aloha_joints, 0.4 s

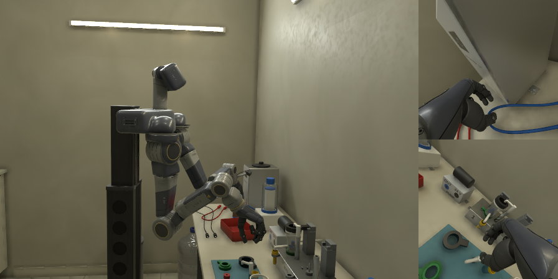R joints -50 8 73 124 14 -96 -33, 402 -241 141, 1 0 -100, 97 23 1, 23, tips 15 28 124, 24 66 126, 7 66 125, -10 40 66, -21 40 59. L joints -17 34 79 94 -34 -61 18, 418 515 67, 19 -4 -98, -18 -98 0, 23, tips 15 -28 124, 24 -66 125, 6 -66 125, -10 -40 66, -22 -39 60. Torso joints 595. Base. Camera 274 -1431 622, -2 99 -10, 100 3 2
[-0.305, 0.597, 1.383, 1.638, -0.587, -1.064, 0.309, 0.24, 0.015, -0.028, 0.124, 0.024, -0.066, 0.125, 0.006, -0.066, 0.125, -0.010, -0.040, 0.066, -0.022, -0.039, 0.060, -0.871, 0.148, 1.270, 2.157, 0.245, -1.667, -0.578, 0.24, 0.015, 0.028, 0.124, 0.024, 0.066, 0.126, 0.007, 0.066, 0.125, -0.010, 0.040, 0.066, -0.021, 0.040, 0.059, 0.595, 0.000, 0.000, 0.000]

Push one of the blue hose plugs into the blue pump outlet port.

[-0.311, 0.543, 1.401, 1.615, -0.484, -1.022, 0.261, 0.24, 0.015, -0.028, 0.124, 0.024, -0.066, 0.125, 0.006, -0.066, 0.125, -0.010, -0.040, 0.066, -0.021, -0.039, 0.060, -0.871, 0.149, 1.270, 2.156, 0.244, -1.667, -0.578, 0.24, 0.015, 0.028, 0.124, 0.024, 0.066, 0.126, 0.007, 0.065, 0.125, -0.010, 0.040, 0.066, -0.021, 0.040, 0.059, 0.595, 0.000, 0.000, 0.000]
